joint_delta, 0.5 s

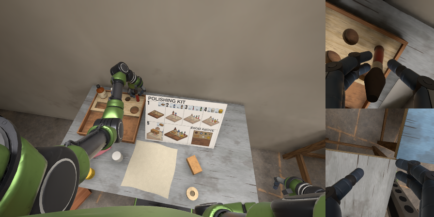R joints 74 -15 133 33 -110 102, 190 -482 162, -13 -13 -98, -95 -26 16, 53, tips 0 -36 146, 12 34 146, -12 34 146. L joints 11 30 65 37 -88 99, 663 272 101, 1 5 -100, 33 -94 -5, 26, tips 0 22 145, 12 -21 146, -12 -23 146. Torso joints 696. Base. Camera 101 11 887, 52 8 -85, 16 -99 0

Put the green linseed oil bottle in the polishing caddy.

R500500500500500500501t500500500i500500500m500500500 L500503563500448539501t500501500i500499500m500501500 B500500500
